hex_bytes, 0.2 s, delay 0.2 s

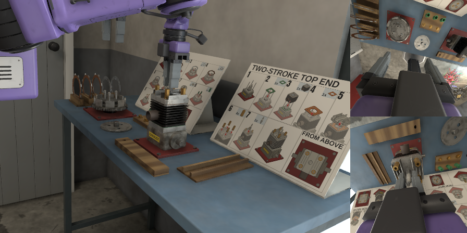R 1 168 940, 0 100 0, -55 0 84, 21. L -220 67 1183, 0 100 0, 61 0 -79, 94. Base. Camera 371, 2 28 96, 100 -8 0

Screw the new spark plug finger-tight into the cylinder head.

8088007FD7F2809AA3FFF800800800800800800000800800800
